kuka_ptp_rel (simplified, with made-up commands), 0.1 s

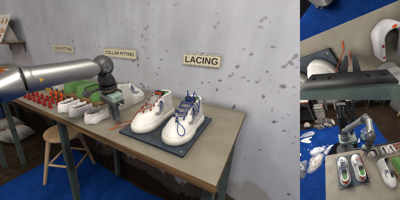R joints -70 46 -91 87 46 83 -3, 552 147 35, 16 -5 -99, 26 97 0, 12. Torso joints 245. Base. Camera 69 -349 374, 77 52 -36, 56 -83 0

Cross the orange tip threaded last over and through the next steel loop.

PTP_REL {A1 0.36, A2 0.12, A3 0.06, A4 -0.53, A5 -0.20, A6 0.12, A7 0.06}
